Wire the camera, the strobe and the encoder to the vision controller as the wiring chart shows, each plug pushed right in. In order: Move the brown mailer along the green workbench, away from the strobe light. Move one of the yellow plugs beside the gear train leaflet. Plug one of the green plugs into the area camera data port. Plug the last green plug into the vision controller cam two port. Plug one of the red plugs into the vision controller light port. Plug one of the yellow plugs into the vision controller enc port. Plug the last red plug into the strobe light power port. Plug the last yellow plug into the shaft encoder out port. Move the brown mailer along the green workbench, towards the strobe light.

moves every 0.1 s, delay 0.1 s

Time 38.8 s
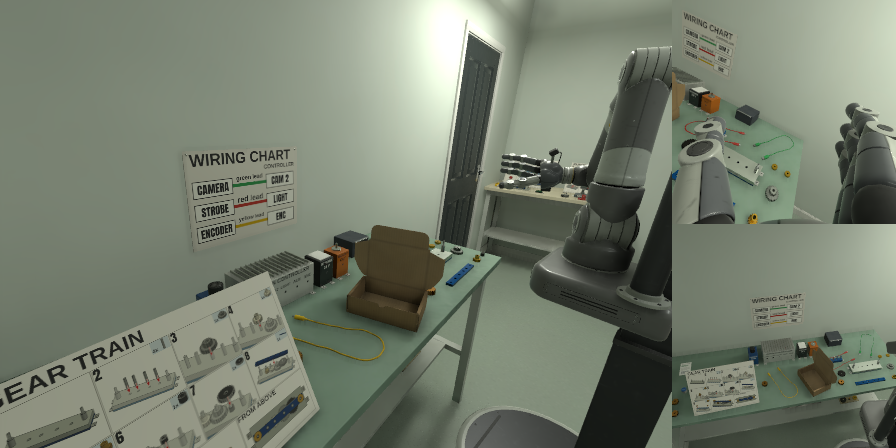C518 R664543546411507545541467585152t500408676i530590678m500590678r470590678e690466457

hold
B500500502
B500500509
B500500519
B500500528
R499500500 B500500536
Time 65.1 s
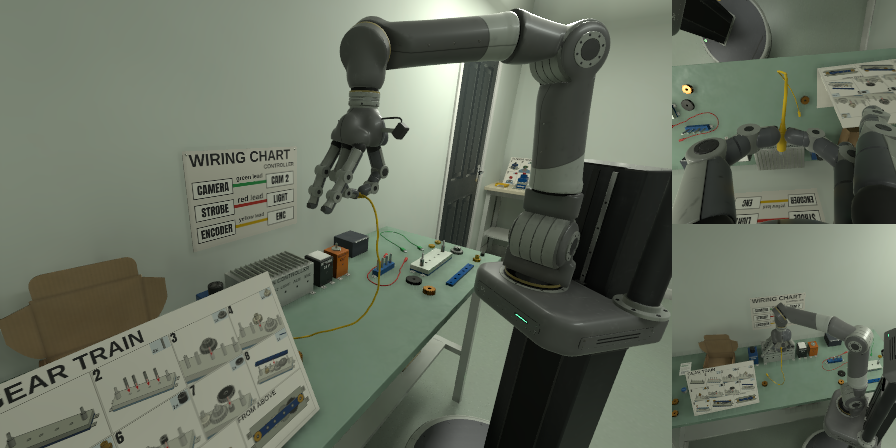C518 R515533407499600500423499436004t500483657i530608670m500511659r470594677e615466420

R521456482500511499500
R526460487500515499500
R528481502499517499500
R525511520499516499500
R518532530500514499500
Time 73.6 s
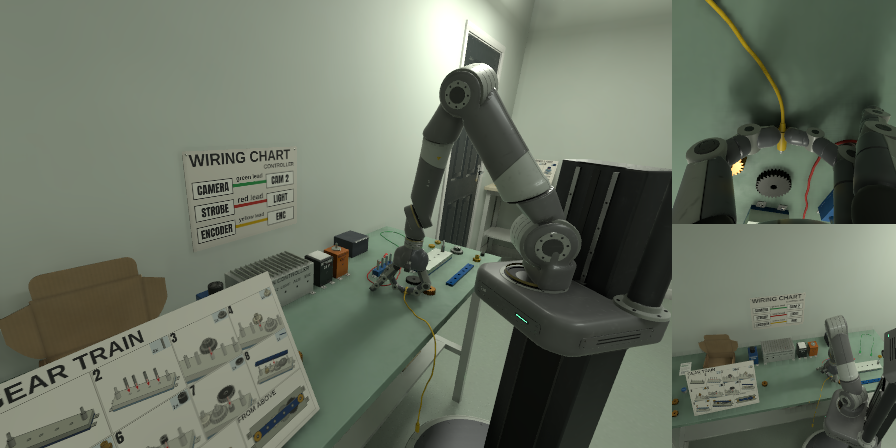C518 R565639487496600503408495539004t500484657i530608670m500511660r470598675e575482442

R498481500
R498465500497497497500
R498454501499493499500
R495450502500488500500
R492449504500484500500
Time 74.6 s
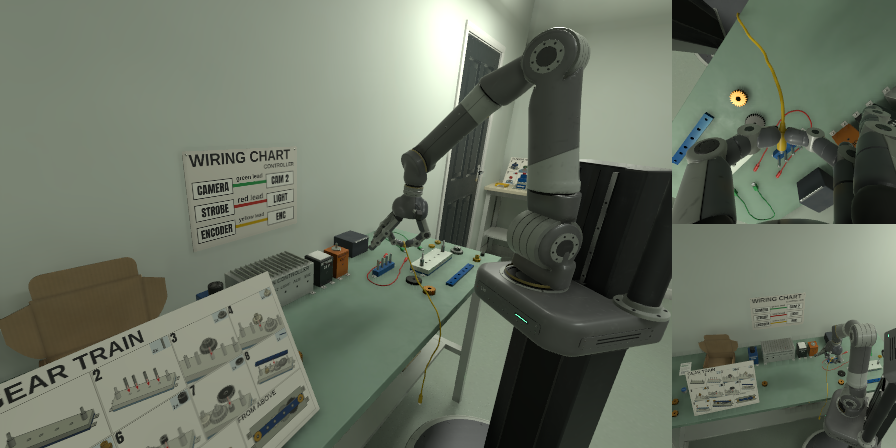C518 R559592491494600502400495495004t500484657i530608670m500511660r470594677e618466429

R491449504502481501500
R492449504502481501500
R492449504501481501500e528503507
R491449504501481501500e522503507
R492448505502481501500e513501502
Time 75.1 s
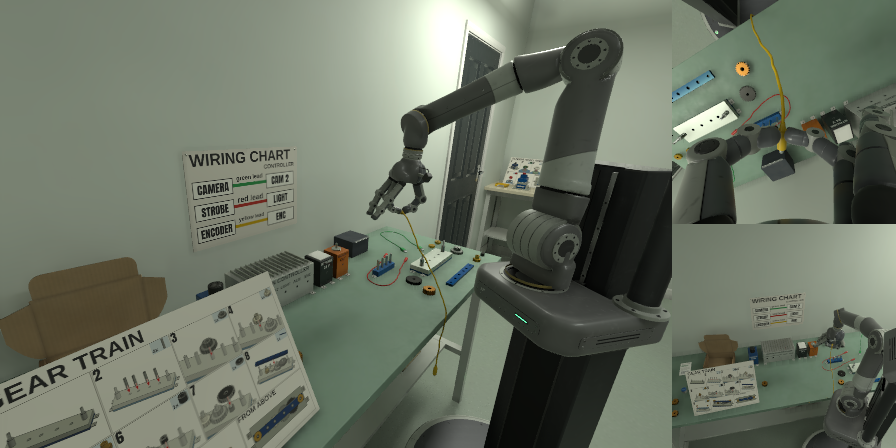C518 R555564493491600503409493460004t500484657i530608670m500511660r470594677e636467433

R492448505503482500500e504500498
R491449504503482500500
R490449504502481501500
R492449505502481501500
R492449504503481500500
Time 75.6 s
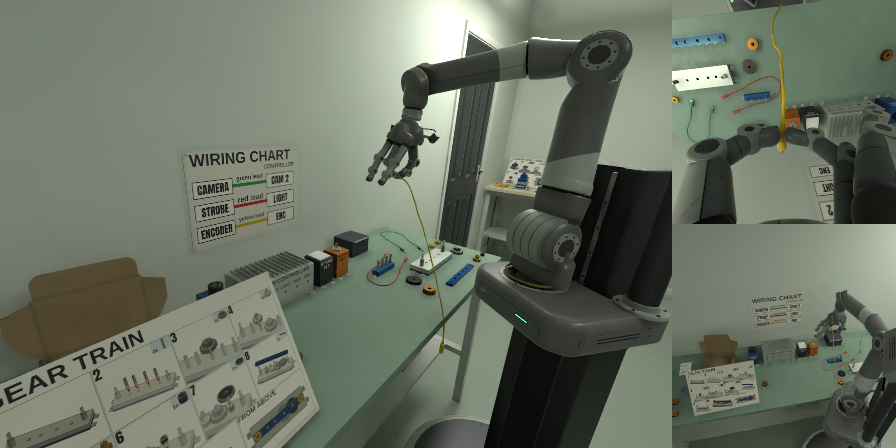C518 R550536496487599505428494431004t500484657i530608670m500511660r470594677e638467433

R491449504503481500500
R491449504503481500500
R492450505503482500500
R492452504503483501500
R493458503503484501500
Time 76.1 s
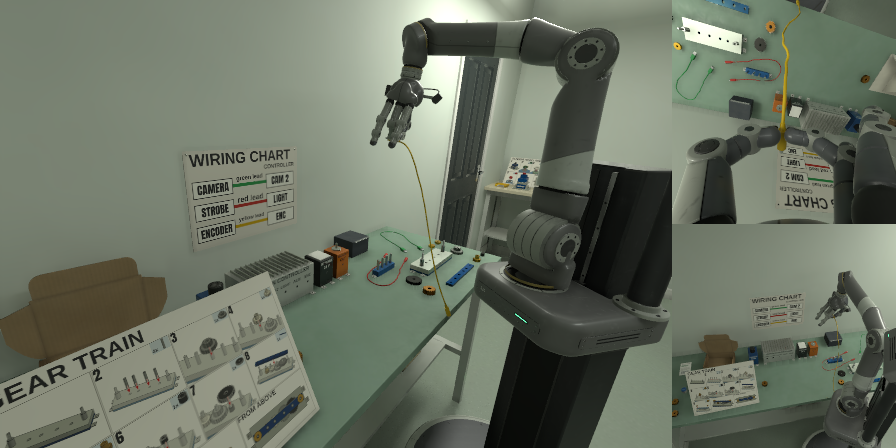C518 R546508498484599506456499410004t500484657i530608670m500511660r470594677e629466432

R496475502502490500500
R498492500
hold
hold
hold
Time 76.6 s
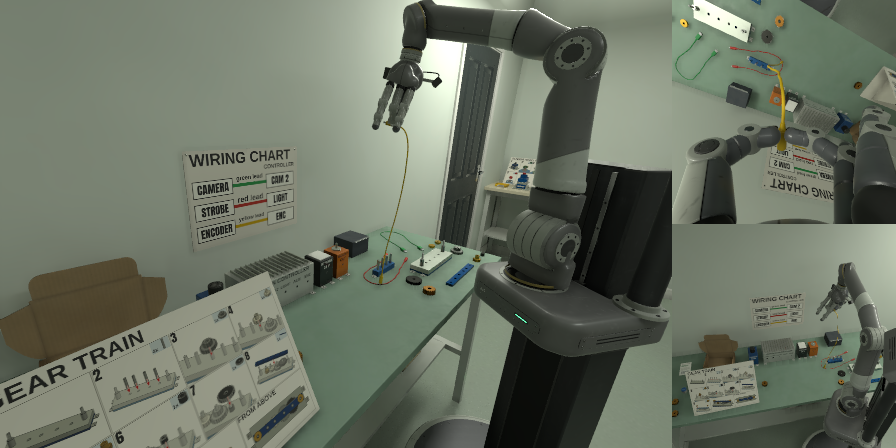C518 R545502498484598507464500407004t500484657i530608670m500511660r470594677e625466431

hold
hold
hold
hold
hold
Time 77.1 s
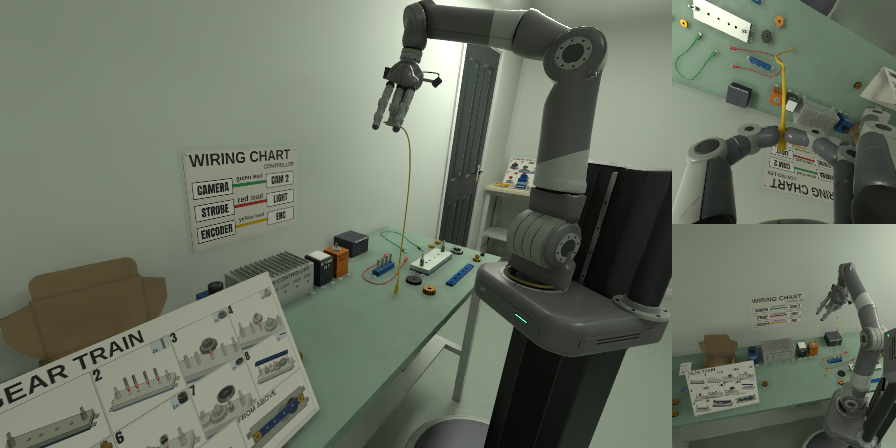C518 R545502498484598507464500407004t500484657i530608670m500511660r470594677e625466431

hold
hold
hold
hold
hold
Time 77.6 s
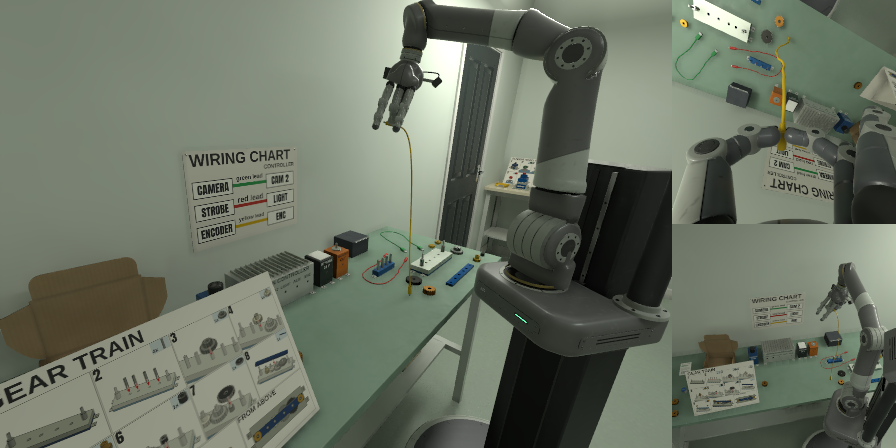C518 R545502498484598507464500407004t500484657i530608670m500511660r470594677e625466431

hold
hold
hold
hold
hold
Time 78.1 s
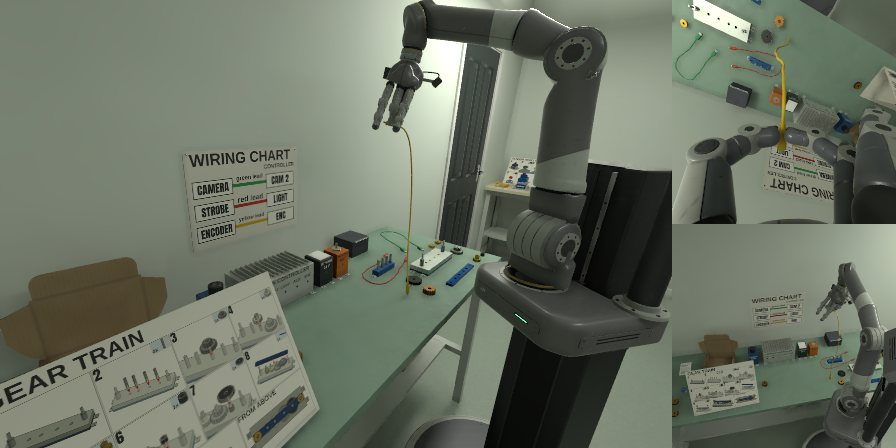C518 R545502498484598507464500407004t500484657i530608670m500511660r470594677e625466431

hold
hold
R496508489500497499500
R492517476500494498500
R489523465500491498500
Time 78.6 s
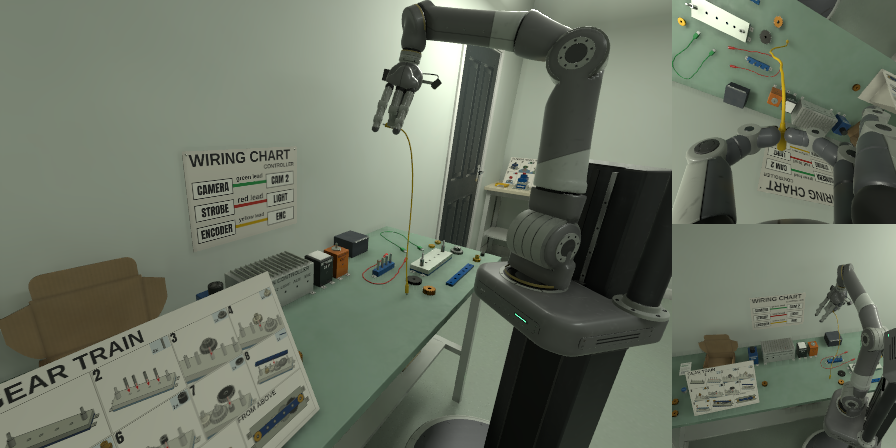C518 R543506493485599506468501405004t500484657i530608670m500511660r470594677e629466432

R488527460500490498500
R487530458500489497500
R486530457500489497500
R485531458500489497500
R486532459499489498500
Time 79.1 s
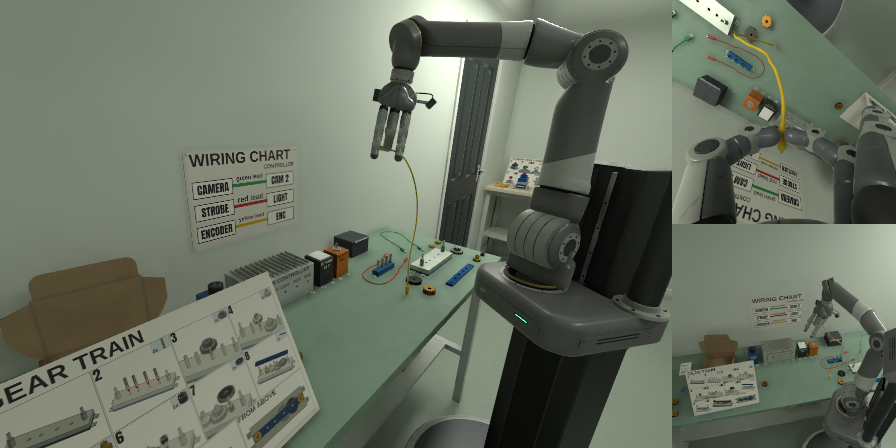C518 R536522470490599504488503401004t500484657i530608670m500511660r470594677e635467434

R486534461499489498500
R487536463499488498500
R486538465499488498500
R486539467499489498500
R486540468499489498500
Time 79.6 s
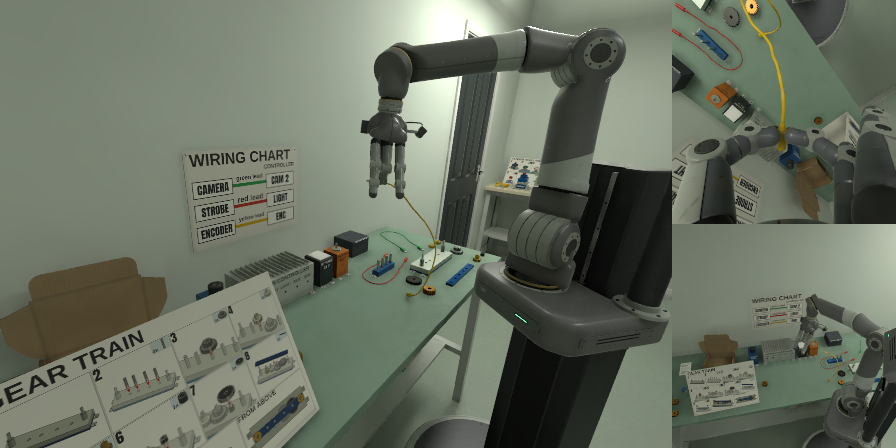C518 R529543450494600502510502401004t500484657i530608670m500511660r470594677e630466432

R486541469498489498500
R486542470498489499500
R486543472499489499500
R486543472499489499500
R485542471498489499500
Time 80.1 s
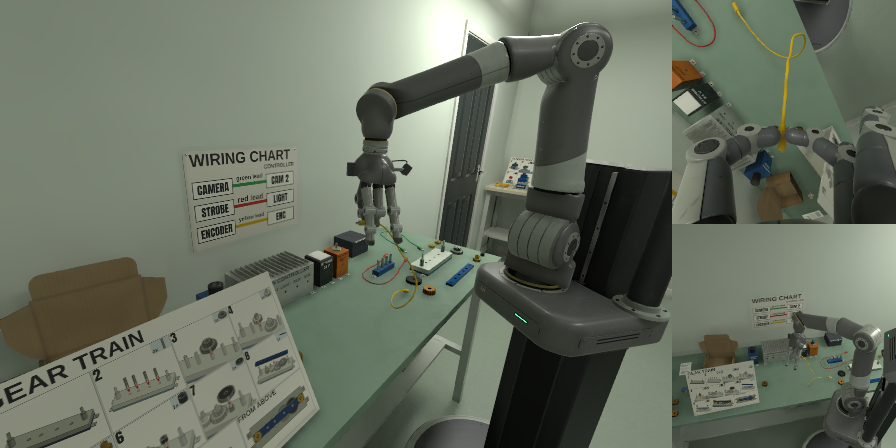C518 R522566433498600499531500405004t500484657i530608670m500511660r470594677e616466423

R485543471498489499500
R485542472498489499500
R486543472498489499500
R486543472498489499500e466511475
R486543472498489499500
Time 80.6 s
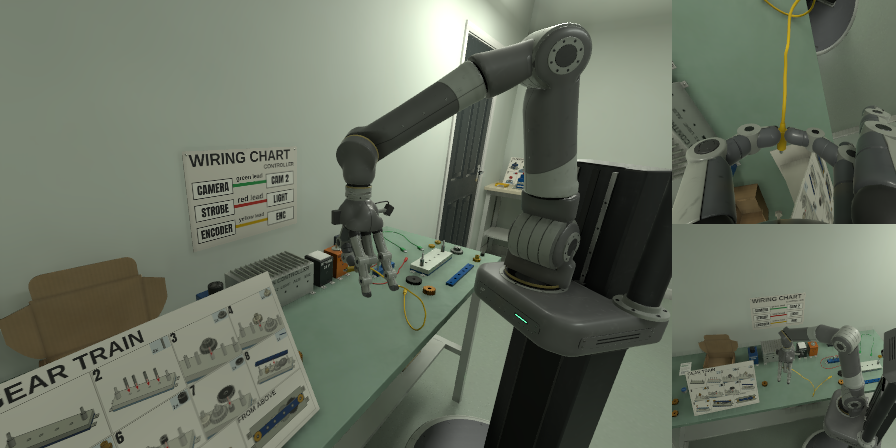C518 R514590417503600496550495413004t500484657i530608670m500511660r470594677e597471410

R485543471498489500500
R485543472498489500500
R485542472498488500500
R484543472497489499500
R484543472497489499500e466525483
